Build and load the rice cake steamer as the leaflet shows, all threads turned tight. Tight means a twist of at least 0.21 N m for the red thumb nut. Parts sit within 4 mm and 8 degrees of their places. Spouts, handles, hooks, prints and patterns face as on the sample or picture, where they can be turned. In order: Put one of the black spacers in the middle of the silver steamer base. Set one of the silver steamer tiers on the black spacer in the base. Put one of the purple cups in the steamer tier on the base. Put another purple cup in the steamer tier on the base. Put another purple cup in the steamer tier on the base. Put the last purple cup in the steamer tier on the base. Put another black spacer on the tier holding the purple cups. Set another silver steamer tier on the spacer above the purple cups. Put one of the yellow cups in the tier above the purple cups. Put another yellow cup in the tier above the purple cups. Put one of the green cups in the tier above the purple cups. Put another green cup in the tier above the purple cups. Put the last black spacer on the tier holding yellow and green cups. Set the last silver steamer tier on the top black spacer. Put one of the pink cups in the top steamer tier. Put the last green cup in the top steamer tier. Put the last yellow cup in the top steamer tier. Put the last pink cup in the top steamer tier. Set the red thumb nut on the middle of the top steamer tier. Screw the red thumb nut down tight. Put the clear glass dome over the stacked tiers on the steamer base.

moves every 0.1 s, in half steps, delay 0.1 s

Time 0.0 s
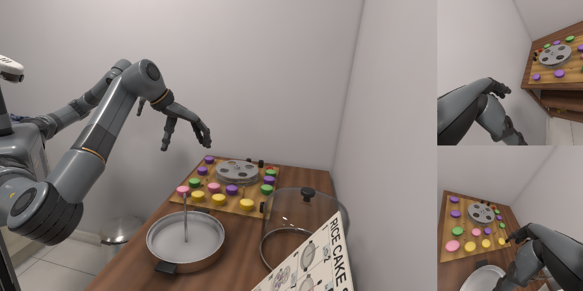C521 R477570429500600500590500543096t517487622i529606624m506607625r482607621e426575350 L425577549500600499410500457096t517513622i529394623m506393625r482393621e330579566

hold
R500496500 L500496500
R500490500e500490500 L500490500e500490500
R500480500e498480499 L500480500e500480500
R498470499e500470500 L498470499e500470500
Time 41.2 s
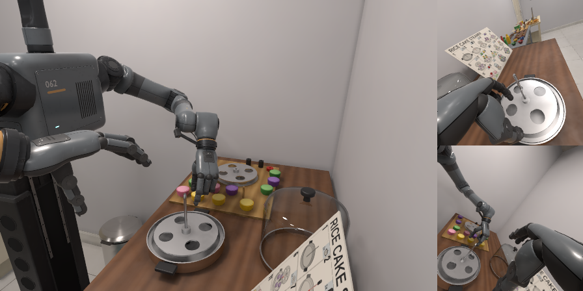C521 R455557350535586536560450562096t517487622i529606623m506607625r482607621e355577335 L486608426478598496468496595038t516491623i527416625m506457574r487459566e455560532

L500512609501490493500
L500514609502490494500
L498514608504490493500
L500514609504490493500
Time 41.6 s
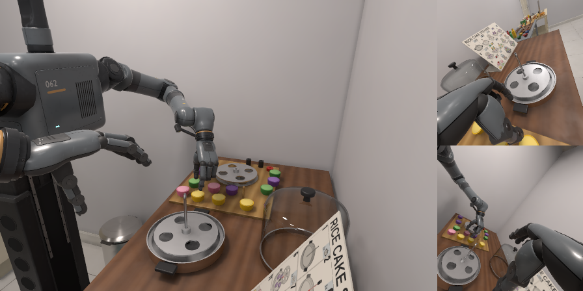C521 R455557350535586536560450562096t517487622i529606623m506607625r482607621e355577335 L486611451484599496460498592039t516491623i527416625m506457574r487459566e442551550

L500512609504490493500e446420549
L500512609501490493500e447416539
Re500496500 L500514606501490493500m500500501e451416529
L501514608504490493500
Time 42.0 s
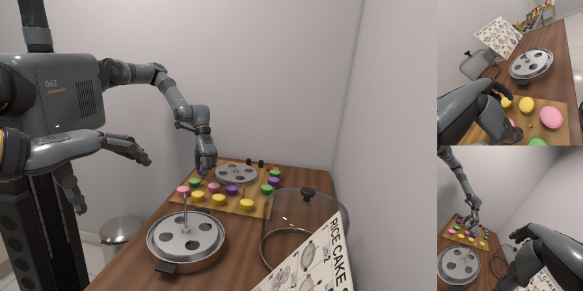C521 R455557350535586536560450563096t517487622i529606623m506607625r482607621e355577335 L487614478491600496452500588039t516491623i527416625m506457575r487459566e426530563

L501512608504490493500
L501512608504490493500
L501514608504490493500
L501512602502490494500
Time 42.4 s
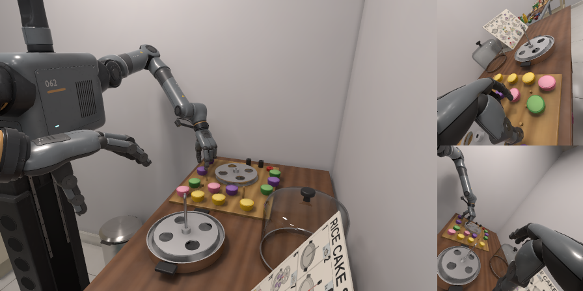C521 R455557350535586536560450562096t517487622i529606623m506607625r482607621e354577335 L487617499497600497446501584039t516491623i527416625m506457575r487459566e421516564

L501508584504492495500
L502506558503494497500
L499504531
hold
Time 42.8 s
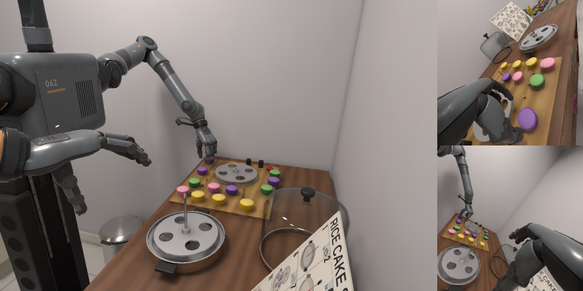C521 R455557350535587536560450562096t517487622i529606623m506607625r482607621e354577335 L488619515501600499441502581039t516491623i527416625m506457575r487459566e419507562

L499500502
hold
hold
L491516495
L484532491
